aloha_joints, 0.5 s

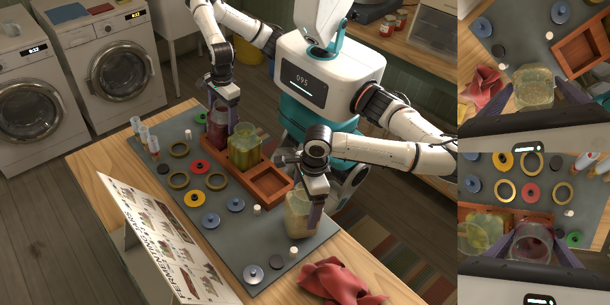R joints 131 33 -111 113 -59 82 -109, 376 -122 1020, 2 -1 -100, -1 -100 1, 94. L joints 126 61 -113 116 -71 91 -155, 388 281 986, 0 0 -100, -45 -89 0, 114. Torso joints 314. Base. Camera 887 640 1824, -40 -57 -72, -80 60 -3
[2.203, 1.062, -1.968, 2.022, -1.233, 1.591, -2.707, 0.89, 2.294, 0.583, -1.938, 1.969, -1.023, 1.426, -1.901, 0.73, 0.314, 0.000, 0.000, 0.000]

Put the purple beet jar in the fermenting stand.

[2.200, 1.040, -1.963, 2.004, -1.226, 1.593, -2.704, 0.89, 2.269, 0.618, -1.956, 1.987, -1.036, 1.409, -1.920, 0.65, 0.313, 0.000, 0.000, 0.000]
